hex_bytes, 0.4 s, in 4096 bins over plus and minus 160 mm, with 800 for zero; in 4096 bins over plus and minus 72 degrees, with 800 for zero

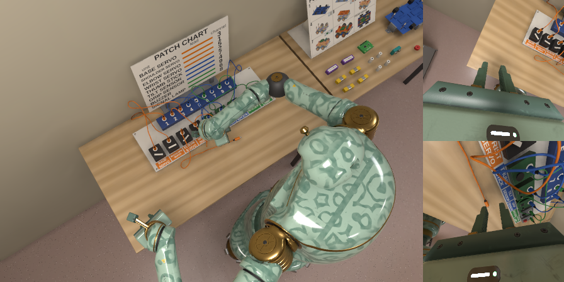R 66 1308 533, 26 92 31, -36 -20 91, 26. L -201 1163 155, -36 87 35, 70 0 72, 26. Base. Camera 1412, 1 93 36, 100 -1 0

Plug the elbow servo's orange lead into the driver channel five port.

70F733A3E8BE586747C34800800800800800800C3A800800800
